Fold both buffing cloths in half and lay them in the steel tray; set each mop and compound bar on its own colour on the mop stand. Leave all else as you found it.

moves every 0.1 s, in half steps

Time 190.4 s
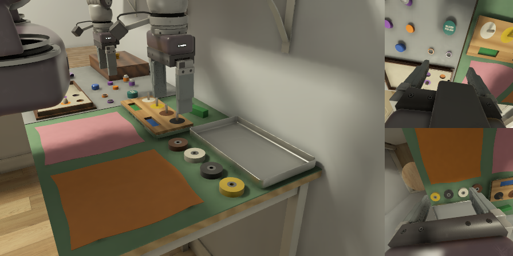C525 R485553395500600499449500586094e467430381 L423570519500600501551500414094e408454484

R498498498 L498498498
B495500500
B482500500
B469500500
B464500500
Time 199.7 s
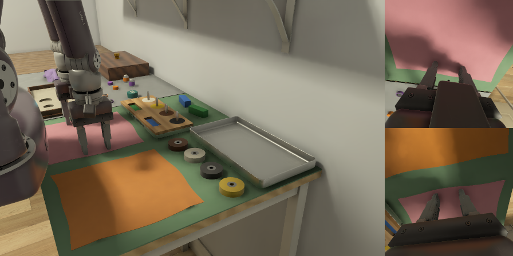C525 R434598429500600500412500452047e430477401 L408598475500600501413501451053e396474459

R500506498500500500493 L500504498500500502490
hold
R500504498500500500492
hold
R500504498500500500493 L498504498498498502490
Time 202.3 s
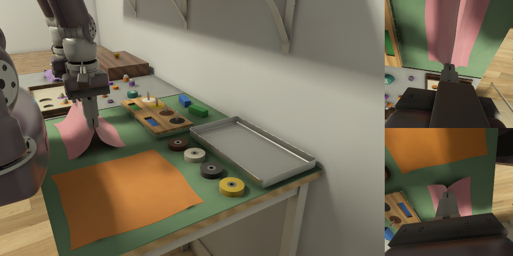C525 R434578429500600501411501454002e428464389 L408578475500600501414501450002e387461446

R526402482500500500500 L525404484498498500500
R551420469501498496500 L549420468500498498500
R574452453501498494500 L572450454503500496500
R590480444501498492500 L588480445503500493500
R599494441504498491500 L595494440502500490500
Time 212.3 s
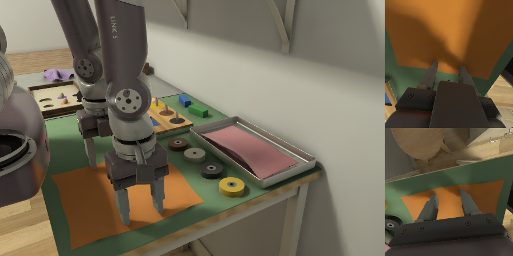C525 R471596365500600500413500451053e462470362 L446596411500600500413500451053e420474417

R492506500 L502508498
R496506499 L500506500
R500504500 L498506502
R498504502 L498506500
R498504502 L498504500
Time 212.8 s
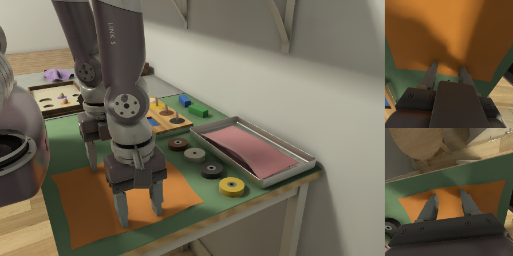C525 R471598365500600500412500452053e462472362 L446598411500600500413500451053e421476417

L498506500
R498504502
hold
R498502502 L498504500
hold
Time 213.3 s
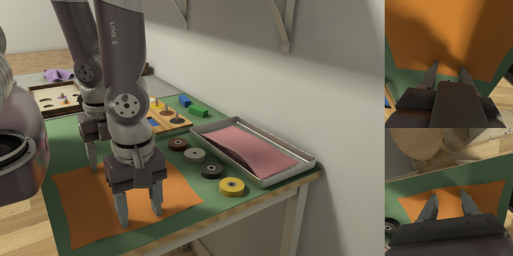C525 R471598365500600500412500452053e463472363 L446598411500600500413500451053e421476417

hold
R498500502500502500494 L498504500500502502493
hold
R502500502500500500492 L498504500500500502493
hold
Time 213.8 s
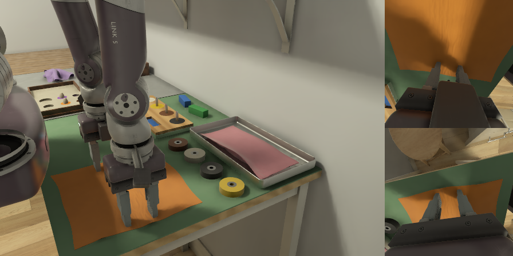C525 R470598365499600499412499452040e464471363 L446598410500600501413500451039e421476417

R502500500500502500494 L498506500498500502493
hold
R500500500500500500493 L496504501500498502494
R500502500
R498502500500500500493 L494506501500500502493
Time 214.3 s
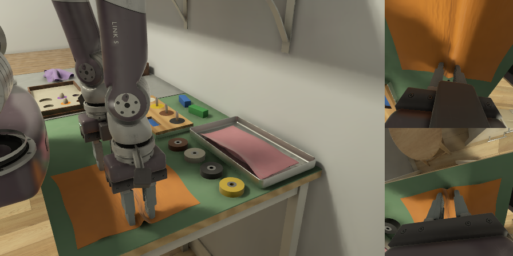C525 R471598365500600500412499453021e464471363 L447598411500600500413500451020e421476417

R498502500500502500500
R498504500500502500493 L494506501500500502493
L494506501500498502500
R500502500500500500494 L494504501500498502494
L494506501
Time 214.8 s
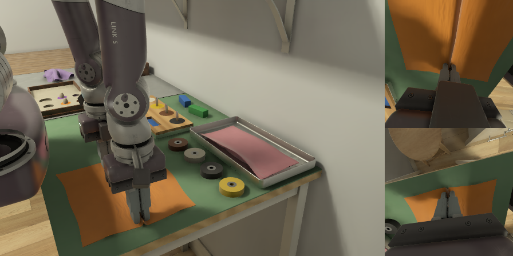C525 R471598365500600500411499454007e464471363 L446598411500600500413500450006e421476417

R500502502500500500495 L496506499500500502495
R500504500500502500500
hold
hold
R500502500
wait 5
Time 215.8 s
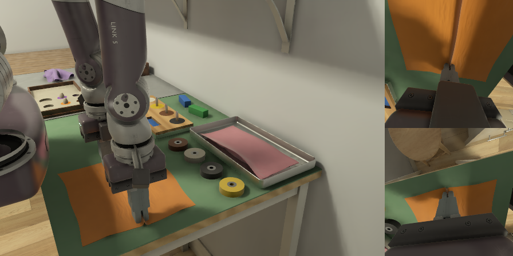C525 R471598365500600500411500454002e464471363 L446598411500600500413500450002e421476417

R500482502 L496486501
R500460502 L496464501
R498442500 L498442500
R496434499 L498432500
R496426499500500500500 L498426502
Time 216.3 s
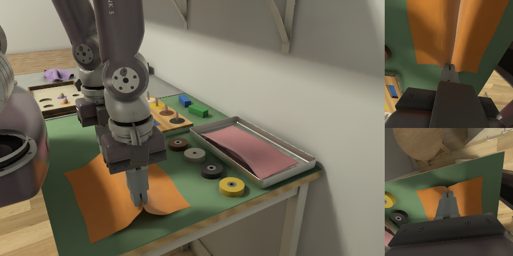C525 R471587366500600500411500454002e460461362 L446587410500600500413500450002e414468419

R498410500e393444462 L498412502
R504400503 L504400503
R522404514502498498500 L522406514503498496500
R547418529505496495500 L548422527505498493500
R575448543506496489500 L572452540508500489500
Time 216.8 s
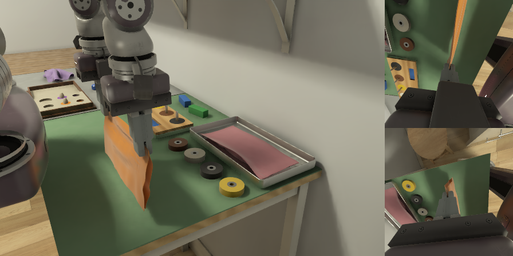C525 R476563368503600502412503453002e436450353 L451563413503600501414503449002e401458423

R592476552509496483500 L588480549509500483500
R599492557510496481500 L596494555512500482500
R599496557512496480500 L596498555512498482500
R599498557513496476500 L596502555512498478500
R599498557515498474500 L598502555515500472500
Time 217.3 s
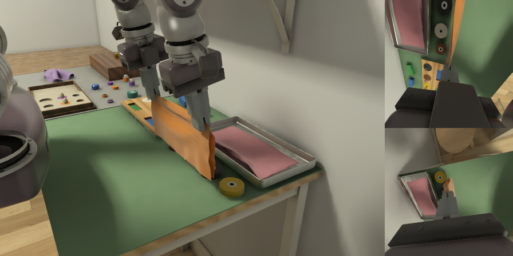C525 R502560383518598511415521451002e448453359 L476560428517598510416520450002e411462426

R599498557516500470500 L599502557518500471500
R599500557518500469500 L599504559518500471500
R599500559518500469500 L599504559518500469500
R599500559518500469500 L599504557518500469500
R597504559516500470500 L599506557516500470500
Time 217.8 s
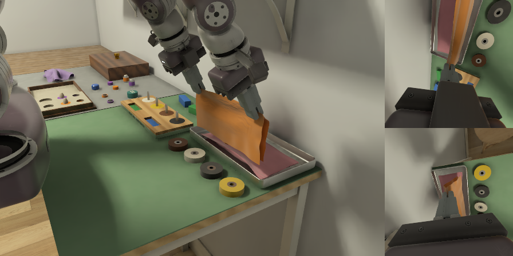C525 R529561399542587525425549456002e461461365 L503562443541588525424548455002e423471429

R597504557515500472500 L597508557515500472500
R593504556515500474500 L593512556515500472500
R586506553513500476500 L588512553515502474500
R568504541510500481500 L568508541512502480500
R545502529508500487500 L546506527507500487500
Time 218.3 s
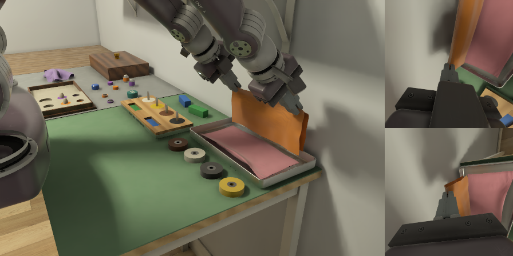C525 R553564412558574535437568463002e469479369 L527565457558574534436568463002e434486433

R520498514 L520502514503500493500
hold
R498496500500502498500 L498496500
hold
hold
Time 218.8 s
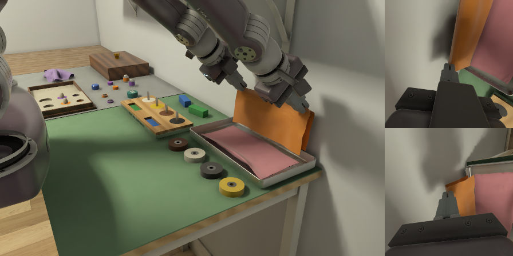C525 R556564414561571536439571465002e469483370 L530565459560571535438570464002e436488434

hold
hold
hold
hold
hold
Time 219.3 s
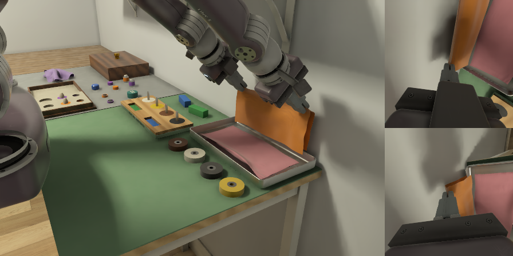C525 R556564414561571536438571465002e469483370 L530565459560571535438570464002e436488434

hold
hold
hold
hold
hold
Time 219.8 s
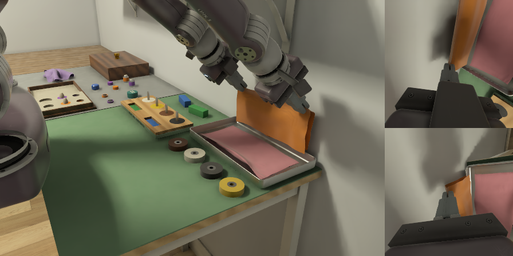C525 R556564414561571536438570465002e469483370 L530565459560571535438570464002e436488434

hold
hold
R496514499 L496516499
R493532497 L490532498
R480544488497500506500 L478544490497500506500
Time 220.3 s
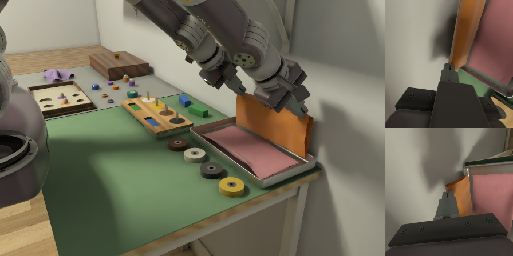C525 R556568414561571536438570465002e469486370 L529569459560572535438570464002e436490433

R465548479492500511500 L463548481494500511500
R454552473489500514500 L453552477491500517500
R450552472488500518500 L450552474490500519500
R449554470490500521500 L446554472488500518500
R449556470490500519500 L446554472488500518500
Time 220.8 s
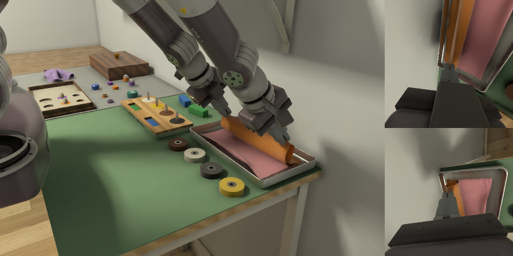C525 R544582407549582529429558459002e471486370 L518583452550582529429557459002e436491432

R451550470489500516500 L448550472490500519500
R454544473489500516500 L452544475490500519500
R461534479491500515500 L459532480491500517500
R469522482494500511500 L468522484493500513500
R482508488495500507500 L481508490
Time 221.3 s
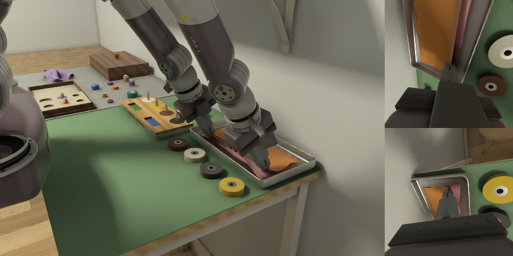C525 R534593401538590523422544455002e474485371 L507594446537590522422543454002e439491431

L490502498498498502500
hold
hold
R498498500
hold
R498498500500500500515 L498498502500500500515
